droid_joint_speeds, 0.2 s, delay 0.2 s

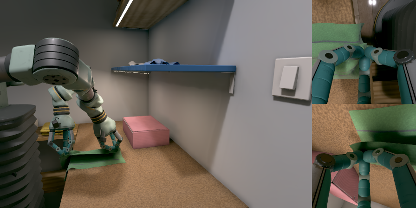R joints 101 25 -122 110 -132 55 124, 541 -53 59, 39 24 -89, -74 66 -15, 0, tips 0 -9 143, 6 3 142, -7 5 143. L joints 93 12 -107 124 -124 74 -62, 337 -52 58, 1 -24 -97, -92 -39 9, 1, tips 0 9 143, 8 -3 143, -7 -3 143. Torso joints 306. Base. Camera 461 -870 385, 30 94 -17, 95 -31 1

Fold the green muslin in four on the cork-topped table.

[-0.03, 0.04, -0.01, 0.01, -0.04, -0.01, 0.00, 0.94, 0.000, 0.000, 0.000, 0.000, 0.000, 0.000, 0.000, 0.000, 0.000, -0.03, -0.04, -0.02, -0.05, -0.03, -0.01, 0.00, 0.94, 0.000, 0.000, 0.000, 0.000, 0.000, 0.000, 0.000, 0.000, 0.000, 0.000, 0.000, 0.000, 0.00]
